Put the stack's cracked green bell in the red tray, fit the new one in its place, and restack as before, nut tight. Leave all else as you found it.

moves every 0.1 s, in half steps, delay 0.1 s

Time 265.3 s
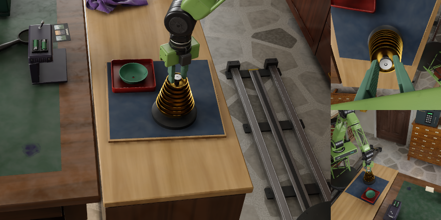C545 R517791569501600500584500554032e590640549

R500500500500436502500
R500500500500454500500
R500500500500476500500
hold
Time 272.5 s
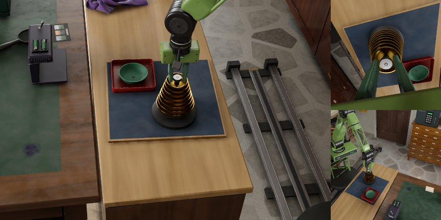C545 R517791569500600500402500479033e590640549

R500500500500420500500
R500500500500420500500
R500500500500418500500
R500500500500418500500
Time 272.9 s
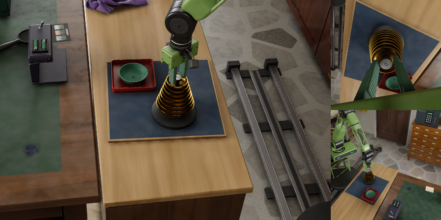C545 R517791569500600500432500427033e590640549

R500500500500420500500
R498500500500420500500
R500500500500418500500
R500500500500418500500
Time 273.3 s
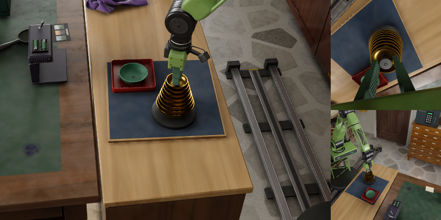C545 R517791569500600500487500401033e590640549

R500500500500420500500
R500500500500420500500
R500500500500418500500
R500500500500418500500
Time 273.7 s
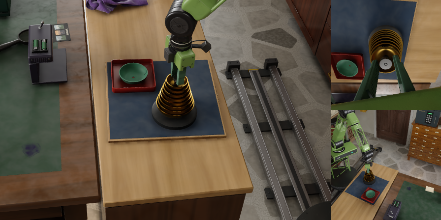C545 R517791569500600500547500412033e590640549

R500500500500418500500
R500500500500420500500
R500500500500420500500
R500500500500420500500
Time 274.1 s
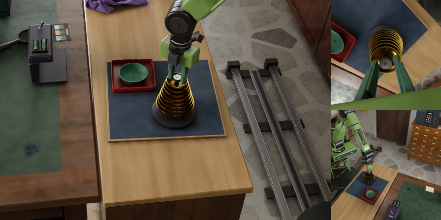C545 R517791569500600500589500455033e590640549

R500500500500432500500
R500500500500450500500
R500500500500472500500
R500500500500490500500
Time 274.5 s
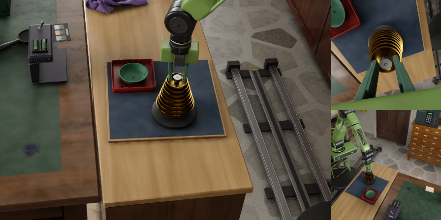C545 R517791569500600500600500499033e590640549

hold
R500500500500500500482
hold
hold
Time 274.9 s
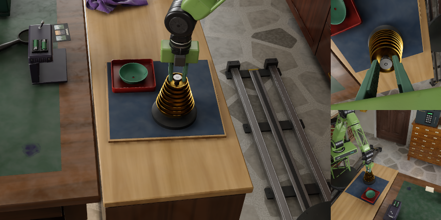C545 R517791569500600500600500501026e590640549

hold
hold
hold
hold
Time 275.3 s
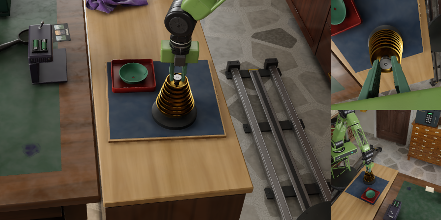C545 R517791569500600500600500501024e590640549

hold
R500500500500516500500
R500500500500534500500
R500500500500554500500
R500500500500570500500
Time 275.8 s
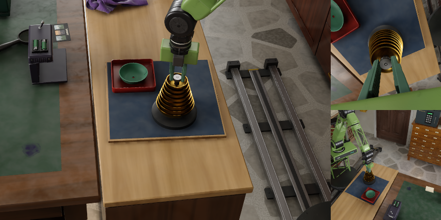C545 R517791569500600500599500484024e590640549

R500500500500578500500
R500500500500580500500
R500500500500580500500
R500500500500580500500
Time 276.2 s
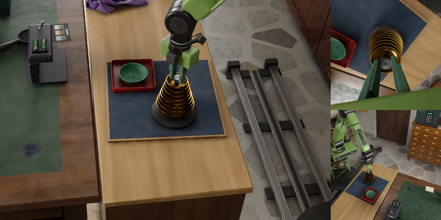C545 R517791569500600500573500432024e590640549

R500500500500578500500
R500500500500578500500
R500500500500580500500
R500500500500580500500
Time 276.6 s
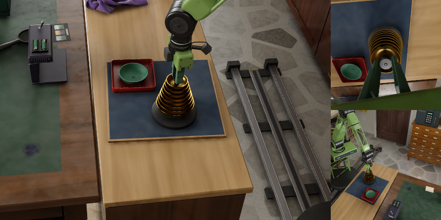C545 R517791569499600500522500402024e590640549

R500500500500580500500
R500500500500580500500
R500500500500580500500
R500500500500580500500
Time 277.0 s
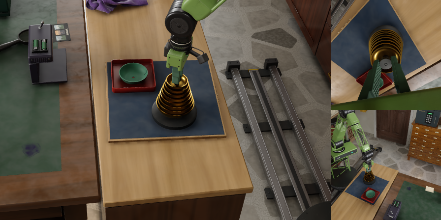C545 R517791569499600500462500407024e590640549

R500500500500580500500
R500500500500580500500
R500500500500580500500
R500500500500580500500
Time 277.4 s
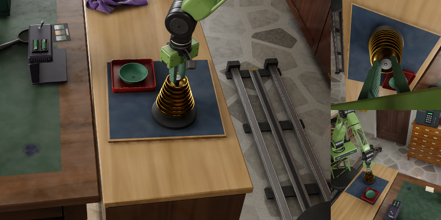C545 R517791569500600500416500445024e590640549

R500500500500580500500
R500500500500580500500
R500500500500580500500
R500500500500582500500
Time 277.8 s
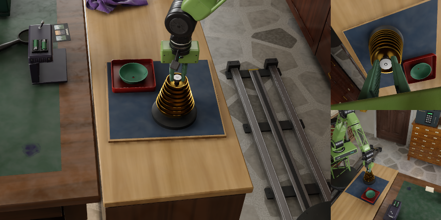C545 R517791569500600501400500502024e590640549

R500500500500582500500
R500500500500568500500
R500500500500546500500
R500500500500532500500
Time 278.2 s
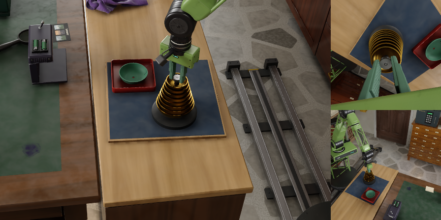C545 R517791569500600500414500552024e590640549

R500500500500530500500
R500500500500530500500
R500500500500530500500
R500500500500530500500
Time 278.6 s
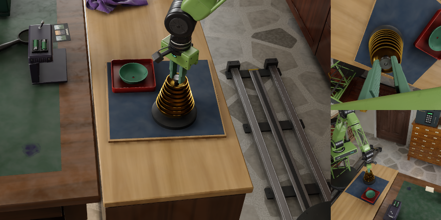C545 R517791569500600500427500568024e590640549

R500500500500528500500
R500500500500522500500
R500500500500492500500
hold
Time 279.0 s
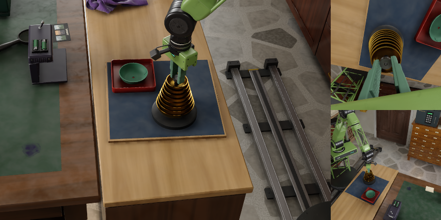C545 R517791569500600500438500578024e590640549

hold
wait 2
R500500500500500500512
hold
hold
